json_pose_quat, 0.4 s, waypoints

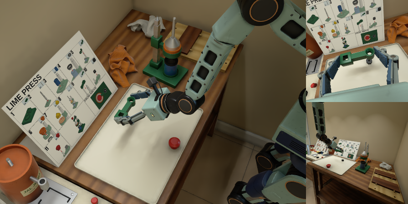R 559 335 155, 78 20 -59, 24 -97 0, 107. Base. Camera 34 836 1100, 39 -48 -78, -77 -64 1
{"arm": {"position": [0.559, 0.335, 0.155], "rotation": [0.057, -0.886, -0.107, -0.449], "gripper": 0.107}, "base": [0.000, 0.000, 0.000]}

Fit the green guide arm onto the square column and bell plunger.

{"arm": {"position": [0.606, 0.241, 0.218], "rotation": [-0.057, -0.883, 0.115, -0.452], "gripper": 0.099}}
